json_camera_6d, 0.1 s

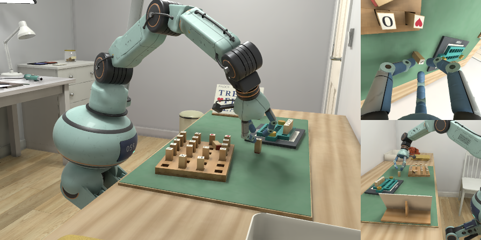R 218 37 990, 29 70 65, 58 -67 46, 28, tips 0 -22 147, 19 11 146, -19 12 146. Base. Camera 345, 3 -97 -24
{"arm": {"position": [0.218, 0.037, 0.990], "rotation": [-0.759, -0.247, 0.603, 0.585, -0.665, 0.464], "gripper": 0.028, "thumb": [0.000, -0.022, 0.147], "index": [0.019, 0.011, 0.146], "middle": [-0.019, 0.012, 0.146]}, "base": [0.000, 0.000, 0.000]}

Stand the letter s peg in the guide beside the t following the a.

{"arm": {"position": [0.220, 0.035, 0.995], "rotation": [-0.683, -0.290, 0.670, 0.700, -0.521, 0.489], "gripper": 0.028, "thumb": [0.000, -0.022, 0.147], "index": [0.019, 0.011, 0.146], "middle": [-0.019, 0.011, 0.146]}, "base": [0.000, 0.000, 0.000]}
